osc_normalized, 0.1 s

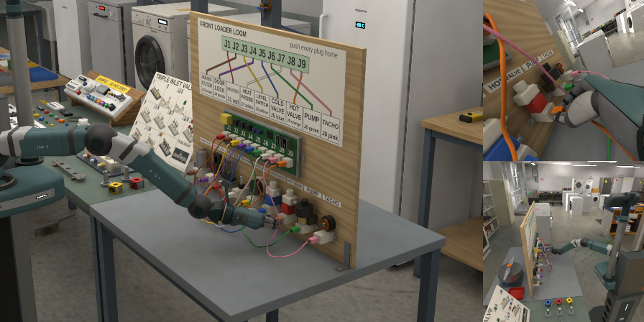R 627 641 77, 9 94 -34, 100 -9 0, 3, tips 15 34 125, 16 60 125, 6 44 67. Base. Camera 2140 -772 995, -72 61 -33, 65 76 -1

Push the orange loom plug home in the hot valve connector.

[0.000, 0.010, 0.000, 0.000, 0.000, 0.000, 1.00, 0.000, 0.000, 0.000, 0.000, 0.000, 0.000, 0.000, 0.000, -0.010, -0.001, 0.000, -0.001]
